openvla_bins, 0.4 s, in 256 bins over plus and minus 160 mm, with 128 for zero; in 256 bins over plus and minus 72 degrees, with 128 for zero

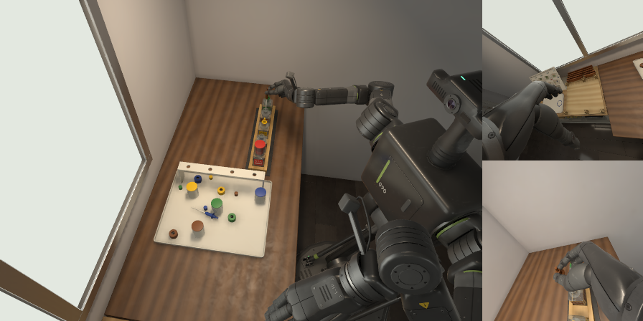R 121 -302 1407, -80 12 59, 35 -71 62, 0, tips 19 36 125, 20 57 125, 6 45 63, -10 43 56, -22 42 51. L 106 253 555, 0 62 79, 96 -22 17, 96, tips 15 12 123, 21 -106 124, 4 -106 125, -13 -107 122, -28 -104 102. Base. Camera 1154, 0 -61 -79

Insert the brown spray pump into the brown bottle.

129 133 134 128 128 128 0 128 128 128 128 128 128 128 128 128 128 128 128 128 128 128 128 128 128 128 128 128 255 128 128 128 128 128 128 128 128 128 128 128 128 128 128 128 128 128 128
